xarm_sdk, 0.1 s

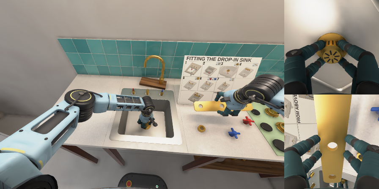R 466 -371 1015, 38 -13 -92, -92 -6 -38, 44, tips 18 -28 130, 19 32 131, -19 32 131, -19 -29 131. L 457 4 776, 0 0 -100, -66 75 0, 22, tips 19 19 131, 19 -20 130, -19 -17 131, -19 18 131. Base. Head 4 49. Camera 133 4 1445, 66 5 -75, 8 -100 0
right.set_servo_cartesian([466.5, -371.2, 1014.5, -157.7, -8.3, -89.9])
right.set_gripper_position(334)
right.move_thumb(18.5, -28.3, 130.3)
right.move_index(18.6, 31.8, 130.6)
right.move_middle(-18.6, 31.8, 130.6)
right.move_ring(-18.6, -28.7, 130.5)
left.set_servo_cartesian([457.1, 4.2, 775.8, 179.8, 0.2, -138.6])
left.set_gripper_position(167)
left.move_thumb(19.3, 18.6, 131.0)
left.move_index(18.6, -19.5, 130.3)
left.move_middle(-18.6, -17.4, 131.1)
left.move_ring(-18.6, 18.0, 130.7)
base.move(0.0, 0.0, 0.0)
head.move(4.4, 48.6)

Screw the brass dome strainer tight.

right.set_servo_cartesian([466.0, -371.3, 1015.4, -157.6, -8.4, -89.9])
right.set_gripper_position(221)
right.move_thumb(18.5, -13.2, 126.3)
right.move_index(18.6, 4.0, 121.7)
right.move_middle(-18.6, 8.7, 124.9)
right.move_ring(-18.6, -9.6, 125.5)
left.set_servo_cartesian([456.9, 3.6, 777.0, 179.7, 0.2, -138.2])
left.set_gripper_position(194)
left.move_thumb(19.3, 21.5, 131.0)
left.move_index(18.6, -22.6, 130.3)
left.move_middle(-18.6, -20.5, 131.1)
left.move_ring(-18.6, 21.0, 130.7)
base.move(-0.1, 0.0, 0.0)
